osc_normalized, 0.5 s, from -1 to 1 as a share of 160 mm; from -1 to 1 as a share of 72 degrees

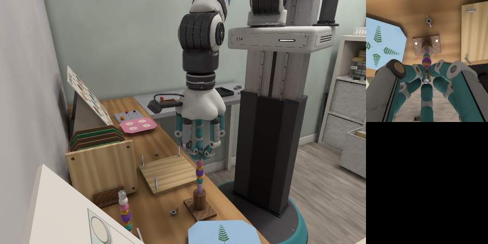R 660 154 175, 0 -1 -100, -99 -11 0, 18, tips 0 -17 146, 16 -5 147, 10 14 147, -10 14 147, -16 -5 146. Camera 1028 454 444, -67 -64 -38, -68 73 -2

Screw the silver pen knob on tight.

[-0.001, -0.004, 0.005, -0.001, 0.001, -0.096, 1.00, 0.000, 0.033, 0.003, -0.038, 0.015, -0.005, -0.029, -0.033, -0.005, 0.026, -0.034, -0.002, 0.037, 0.017, -0.005]
